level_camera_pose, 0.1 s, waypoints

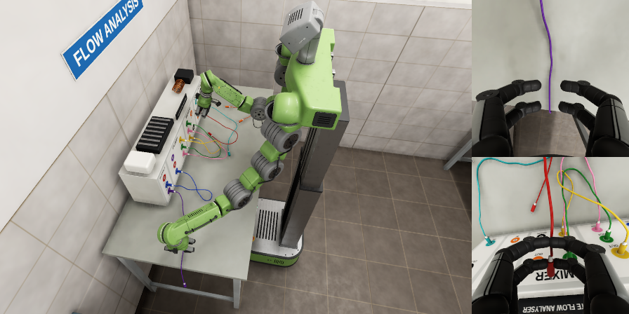R -189 1049 1164, -22 97 6, -29 -1 -96, 0, tips 19 -6 132, 18 4 132, -18 11 130, -18 -11 130. L -244 1223 456, 1 99 16, 100 0 -6, 26, tips 19 21 131, 18 -21 131, -18 -21 130, -18 21 131. Base. Camera 1284, 0 78 63, 100 0 0
R453762541478597506471499404000t500500500i500500500m500500500r500500500 L439806364501599516600500494026t500500500i500500500m500500500r500500500 B500500500

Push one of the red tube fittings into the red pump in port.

R463770513493600502475500403000t500528471i500462455m500462462r500538462 L439806364501599516600500494027 B501500499
